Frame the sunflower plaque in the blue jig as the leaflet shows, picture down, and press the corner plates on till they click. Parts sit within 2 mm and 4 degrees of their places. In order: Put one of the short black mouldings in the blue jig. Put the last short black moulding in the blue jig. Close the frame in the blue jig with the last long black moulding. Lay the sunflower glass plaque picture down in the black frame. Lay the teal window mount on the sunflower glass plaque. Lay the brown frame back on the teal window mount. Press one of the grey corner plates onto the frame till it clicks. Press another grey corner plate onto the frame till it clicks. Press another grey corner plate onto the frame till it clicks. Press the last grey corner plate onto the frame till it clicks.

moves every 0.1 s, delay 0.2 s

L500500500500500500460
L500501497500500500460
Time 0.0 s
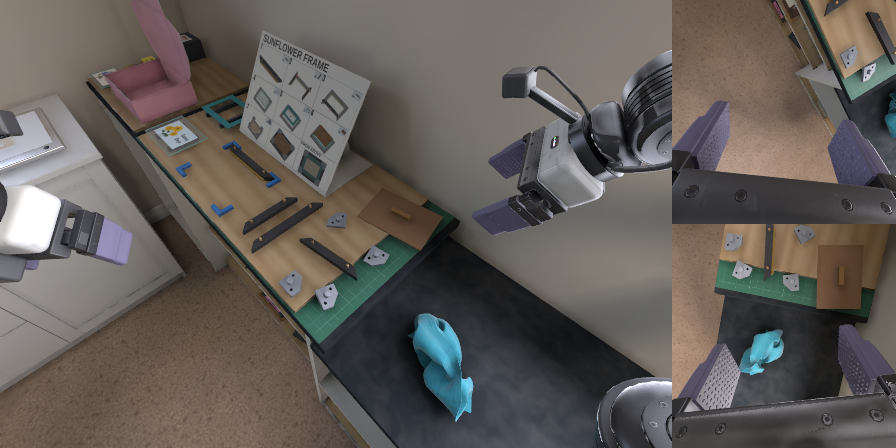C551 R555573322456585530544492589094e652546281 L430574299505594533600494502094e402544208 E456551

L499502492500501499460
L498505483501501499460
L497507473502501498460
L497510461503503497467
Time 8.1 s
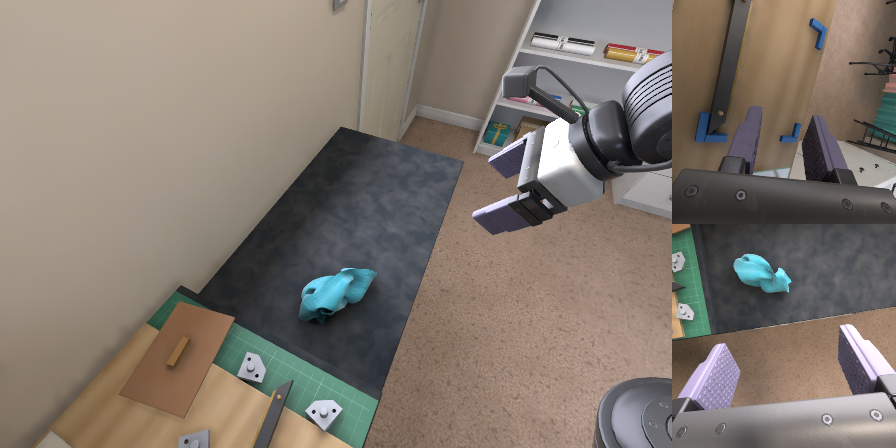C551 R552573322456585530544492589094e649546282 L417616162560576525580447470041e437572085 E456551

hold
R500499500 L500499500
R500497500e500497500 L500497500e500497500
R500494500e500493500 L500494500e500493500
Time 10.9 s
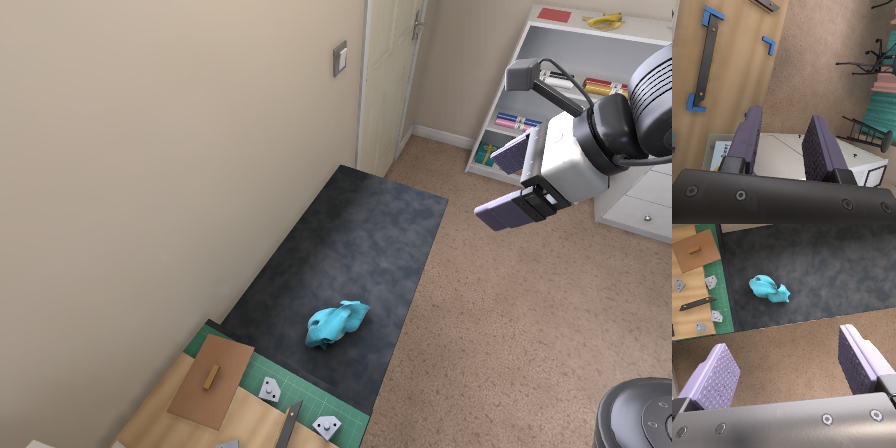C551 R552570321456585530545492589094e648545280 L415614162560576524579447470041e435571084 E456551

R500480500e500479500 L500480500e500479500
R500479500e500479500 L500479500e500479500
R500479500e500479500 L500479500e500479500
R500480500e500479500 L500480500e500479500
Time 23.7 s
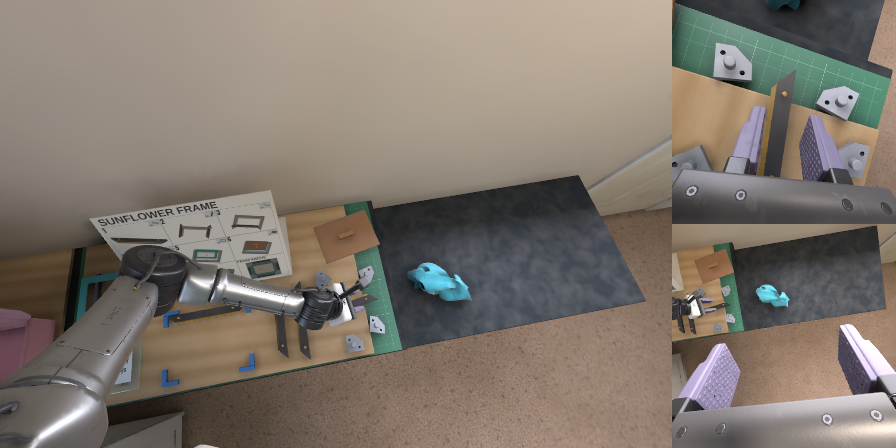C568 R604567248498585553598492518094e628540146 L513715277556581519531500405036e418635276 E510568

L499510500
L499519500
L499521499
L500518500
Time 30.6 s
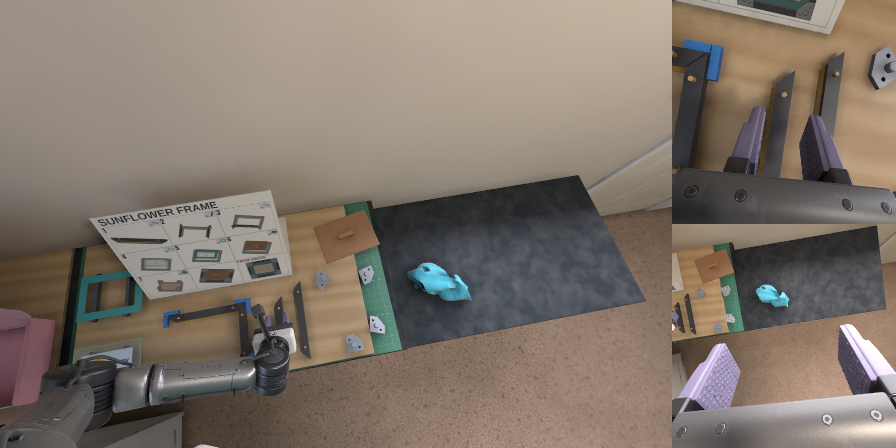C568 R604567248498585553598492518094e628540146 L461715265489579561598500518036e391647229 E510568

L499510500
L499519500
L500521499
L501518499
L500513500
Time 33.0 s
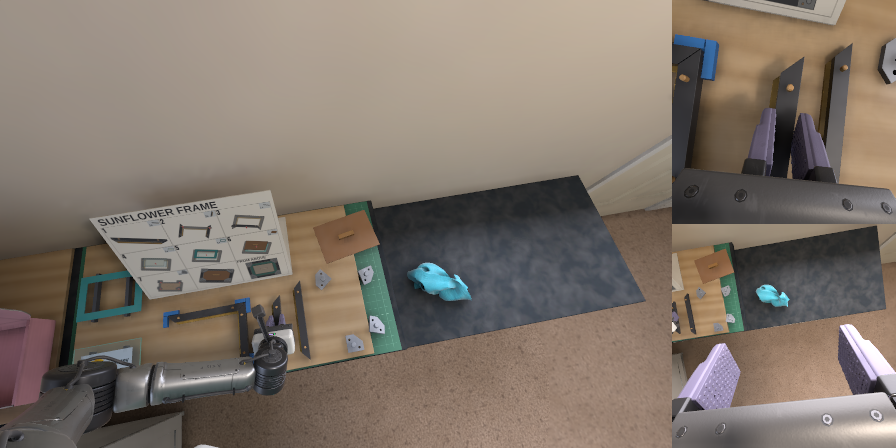C568 R604567248497585553598492518094e628540146 L459718264492579561599500513019e391647228 E510568

L474492495500535500500
L472495493500540500500
L471496492500541499500
L469497491500541499500
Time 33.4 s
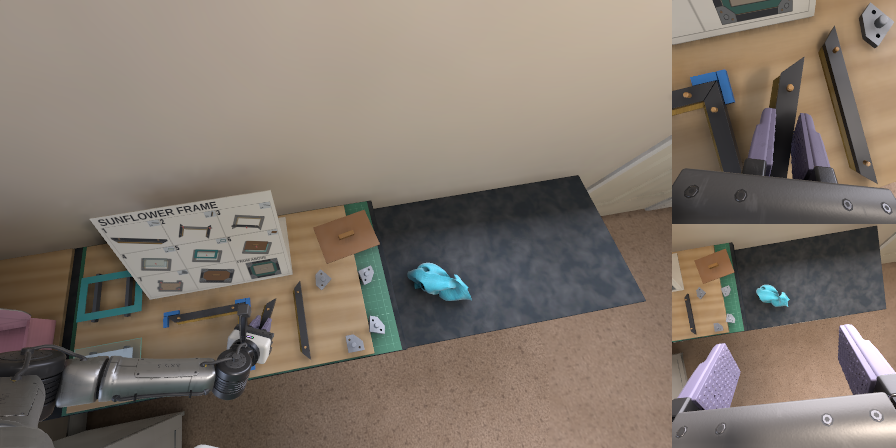C568 R604567248497585553598492518094e628540146 L450713262519579559595501469019e376635233 E510568

L468498490500541500500
L468498489500542500500
L469498490500542500500
L468499489499542500500
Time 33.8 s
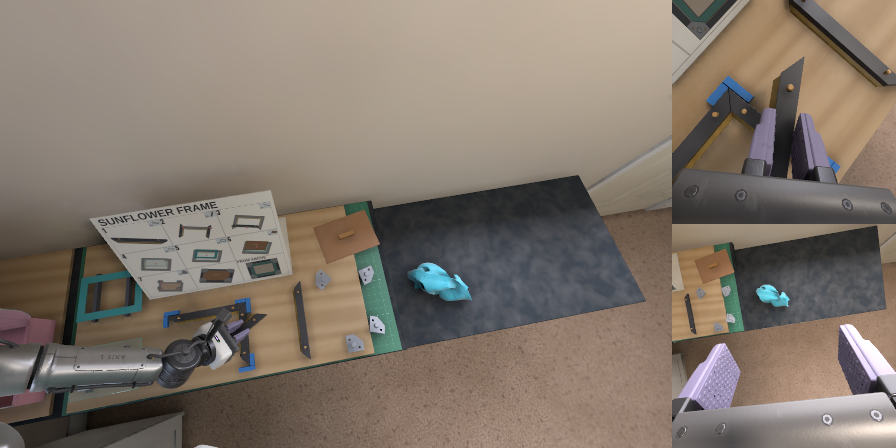C568 R604567248497585553598492518094e628540146 L437712258550578537559501419019e361616239 E510568

L467500489499541500500
L466501488499540500500
L466501488500540500500
L465501489500540500500
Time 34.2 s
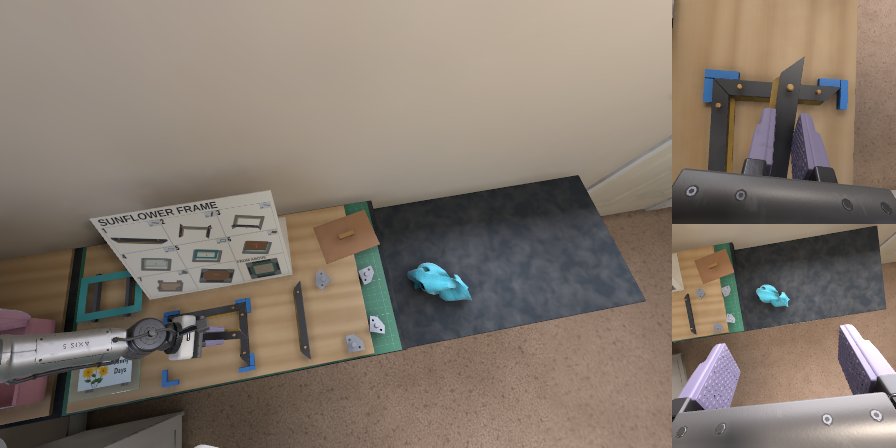C568 R604567248497585553598492518094e628540146 L423711253562579500500500400019e355606237 E510568

L464502489500541500500
L464502489499542500500
L463503490499542501500
L463504491500540501500
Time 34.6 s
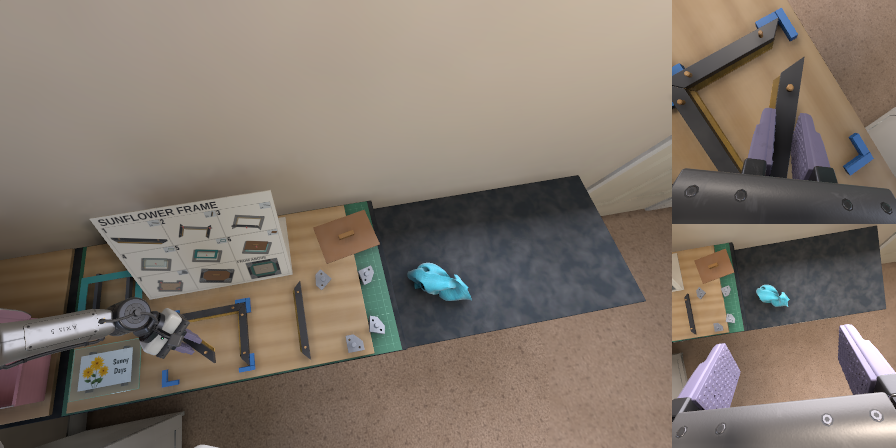C568 R604567248497585553598492518094e628540146 L407712249551579465442501418019e354604238 E510568

L466506491500537500500
L471508493500533500500
L480512495500524500500
L488515497500514500500
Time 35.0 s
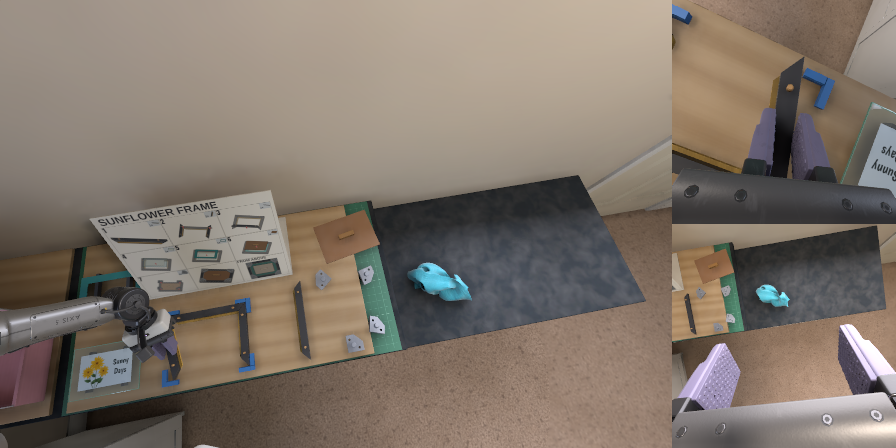C568 R604567248497585553598492518094e628540146 L393714245526579444409500458019e356605241 E510568

L494515499500507501500
L499512500
L501507500
hold
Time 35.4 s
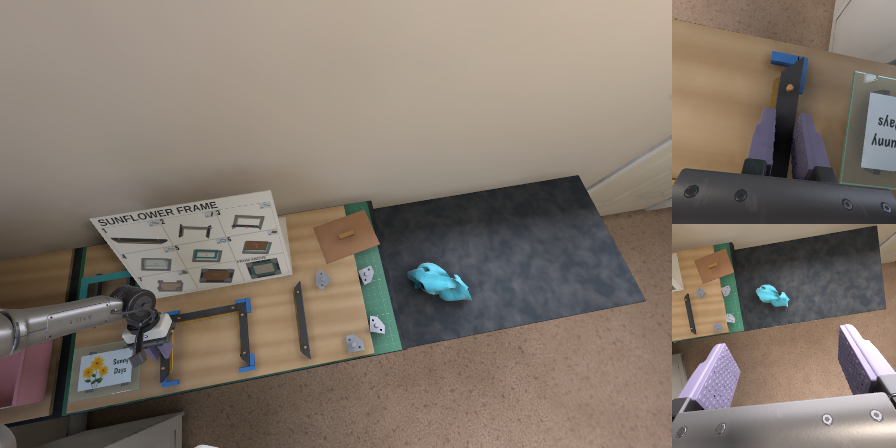C568 R604567248497585553598492518094e628540146 L386720244511579439402500482019e359610243 E510568

hold
hold
L500501500
L500503501
L500504501
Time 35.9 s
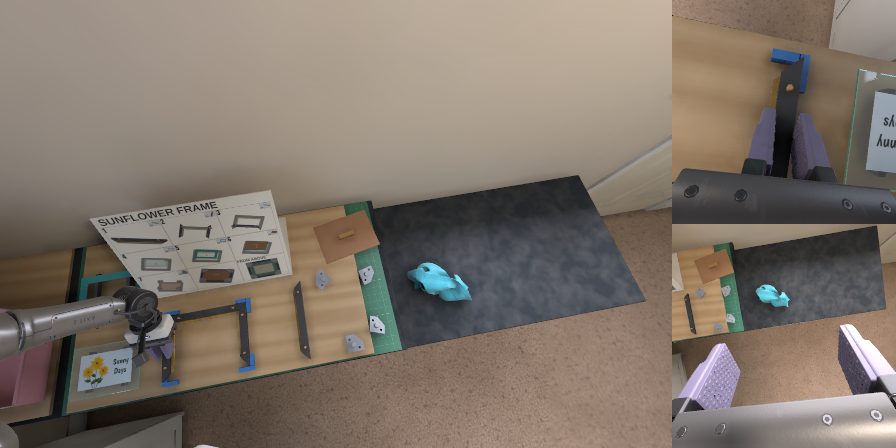C568 R604567248497585553598492518094e628540146 L386721244511579439402500482019e359611243 E510568

L501504501
L501504500
L501505500
L500505500
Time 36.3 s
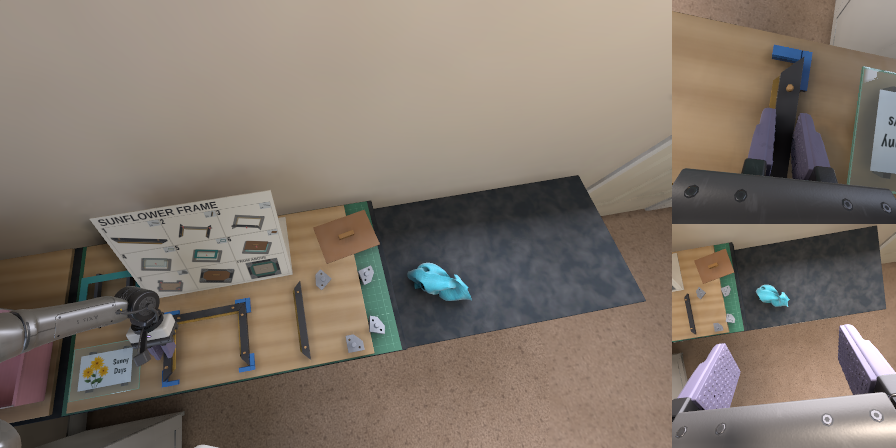C568 R604567248497585553598492518094e628540146 L386723244511579439402500482019e360613243 E510568

L500505500
L500504500500500500513
L500502500
L500501500
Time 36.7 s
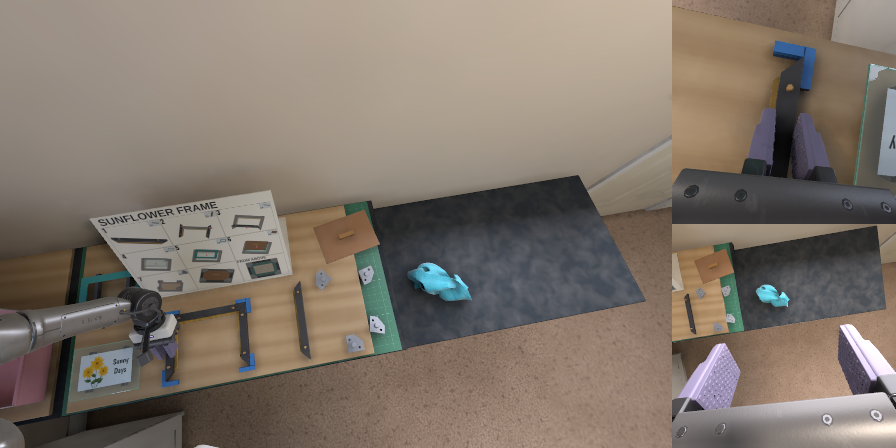C568 R604567248497585553598492518094e628540146 L387725244511579439402500482019e362614243 E510568

hold
hold
hold
hold
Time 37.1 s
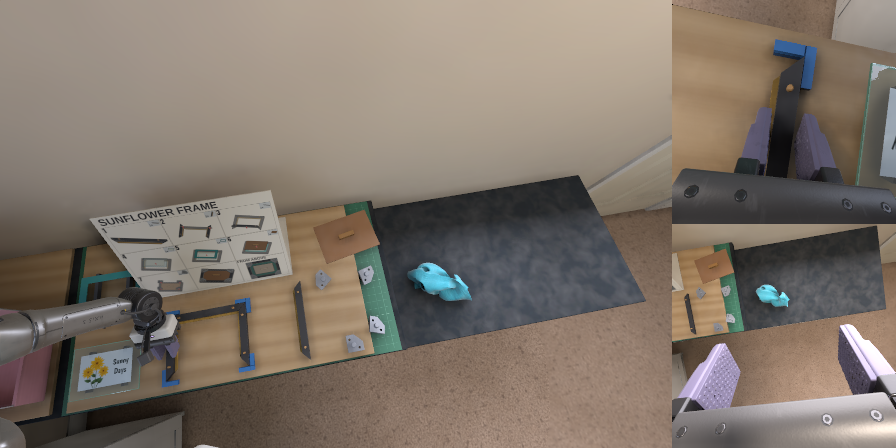C568 R604567248497585553598492518094e628540146 L387725244511579439402500482030e362615243 E510568

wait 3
L500490500
L501480500500499500504
L502477502500495500500
L508479502500490499500
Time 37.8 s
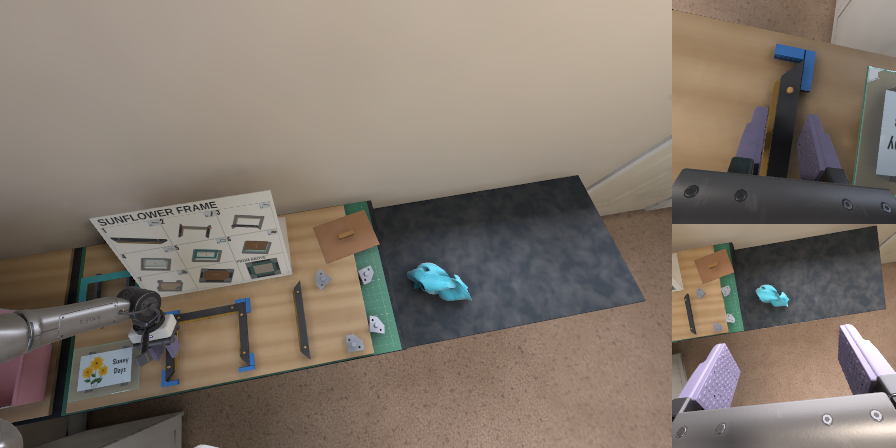C568 R604567248498585553598492518094e628540146 L387723244511579439402500482032e361614243 E510568

L517483503500482499500
L524488506500473500500
L530492509500465500500
L534495510499460500500
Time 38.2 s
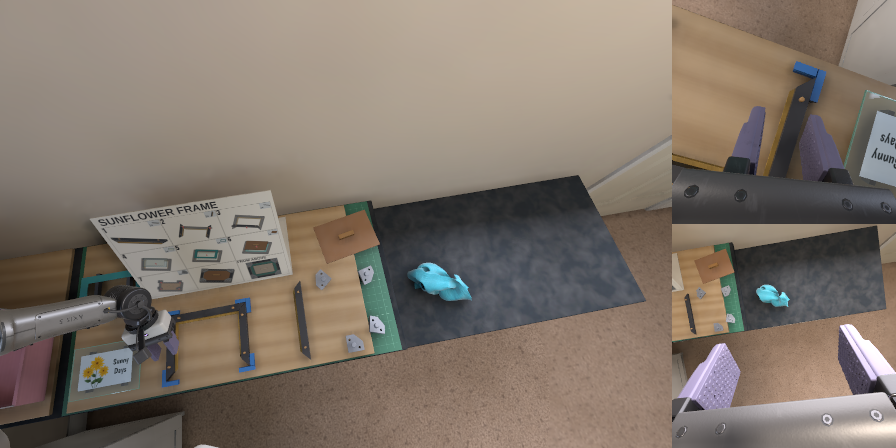C568 R604567248497585553598492518094e628540146 L392714245524579443408500462036e356606242 E510568

L536497510500459500500e497497495
L537497512500459499500
L536497513500459499500
L535498512500459500500
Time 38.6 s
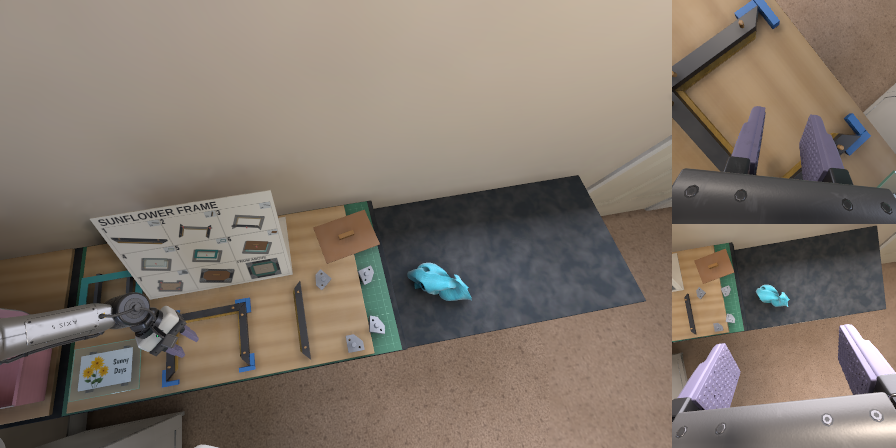C568 R604567248497585553598492518094e628540146 L407712250551579466445500417036e354604239 E510568

L533499512501463500500
L530499511501467500500
L528499510500470500500
L525499509500474499500
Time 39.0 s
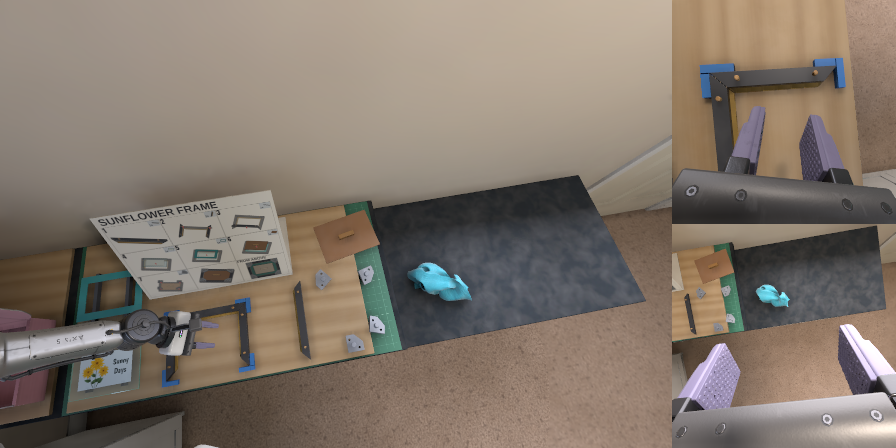C568 R604567248497585553598492518094e628540146 L422711255561579500500500400036e354605236 E510568

L521499509501477499500e509508516
L519500507500478500500e508511507
L525500509500473501500e512519504
L534501513500465501500e519529502
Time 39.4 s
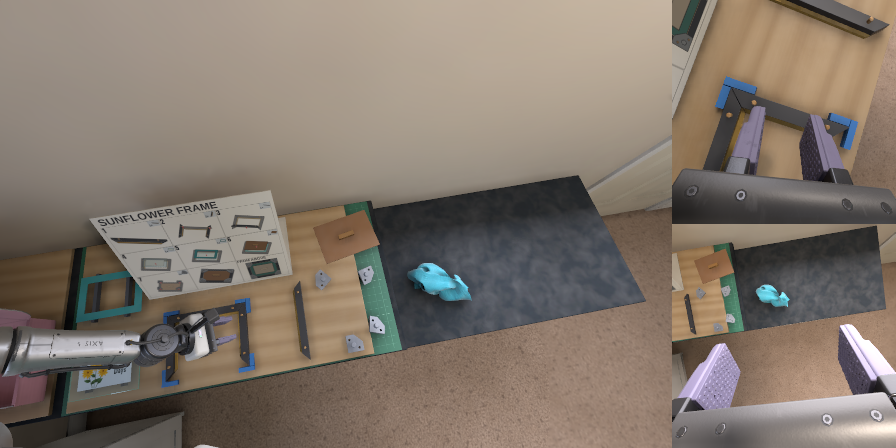C568 R604567248498585553598492518094e628540146 L432711259558578524538500408036e358608243 E510568

L540503513500460500500e527539499
L542503514500459500500e534546496
L543503514500458500500e543550494
L545504514501458500500
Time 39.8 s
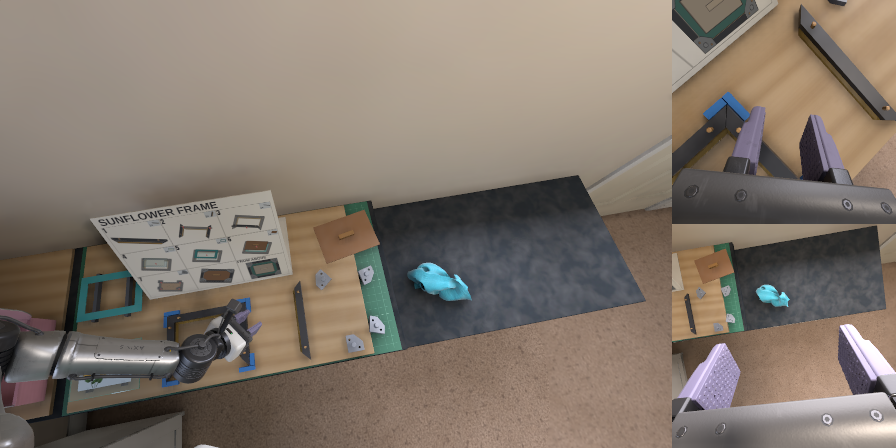C568 R604567248497585553598492518094e628540146 L447712264537579549580500440036e366620244 E510568

L545505513501461501500
L541506511500466501500
L532505509500474500500
L522503506501483500500
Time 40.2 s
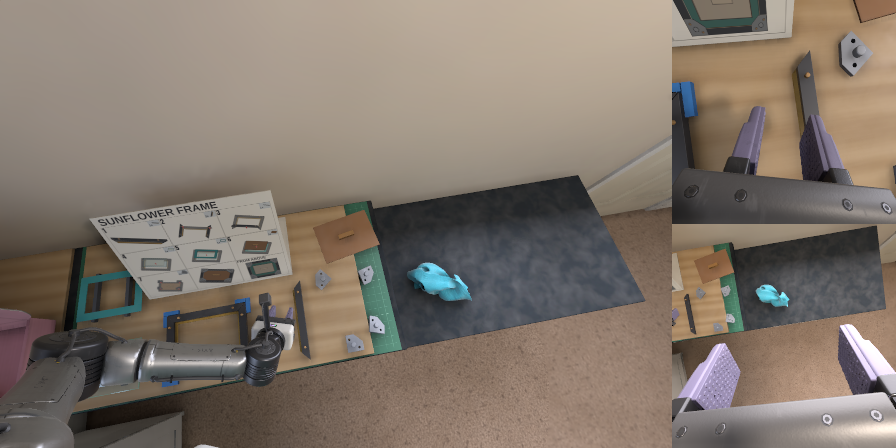C568 R604567248498585553598492518094e628540146 L466714270503579561600500495036e387641241 E510568

L510502503501491501500
L504501501500497500500
hold
hold
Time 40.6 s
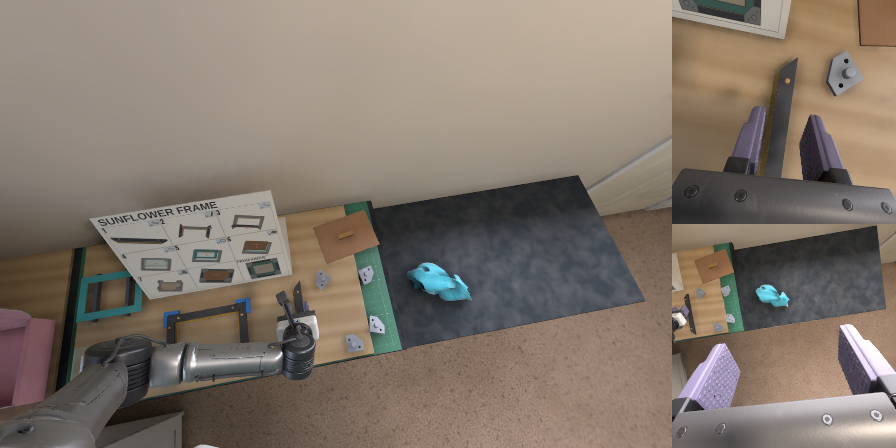C568 R604567248498585553598492518094e628540146 L474715272489579561598500518036e403650238 E510568

L499509501
L499519501
L500521500
L501518499
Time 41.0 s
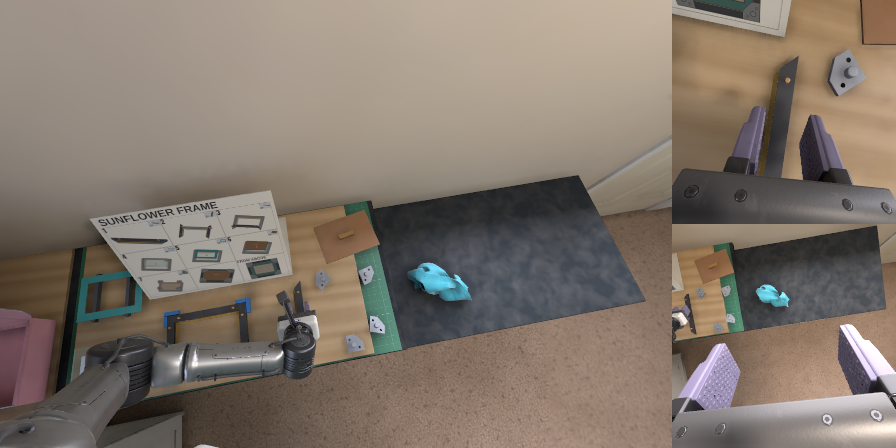C568 R604567248497585553598492518094e628540146 L474718272489579561598500518036e403651238 E510568

L501513499
L500508500
L500504500
hold
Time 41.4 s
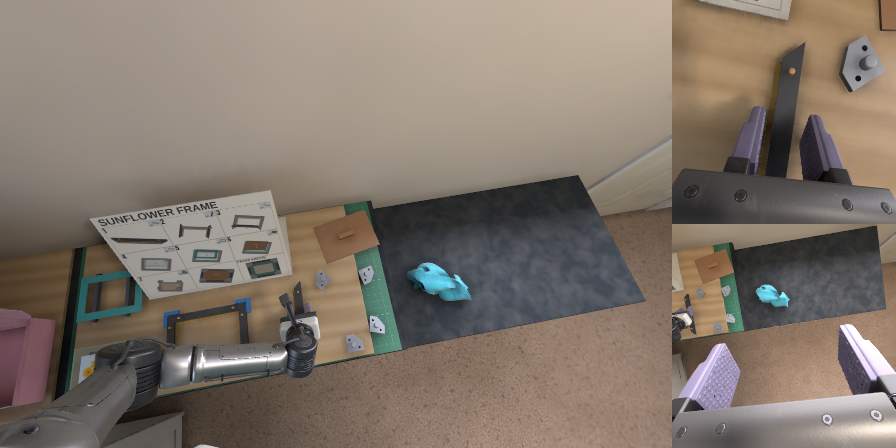C568 R604567248498585553598492518094e628540146 L474725272489579561598500518036e406652237 E510568

hold
L500500500500500500474
hold
hold
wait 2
